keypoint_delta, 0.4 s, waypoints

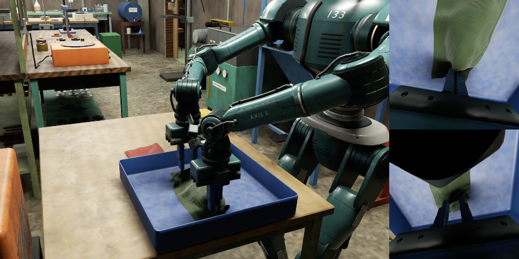R -13 454 881, 0 100 1, -92 0 -40, 24. L 55 488 730, 0 100 0, 93 0 38, 4. Base. Camera 518, 1 37 93, 100 -2 0

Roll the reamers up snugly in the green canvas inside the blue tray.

R498495501 L500500500504500502496500498 B500500500
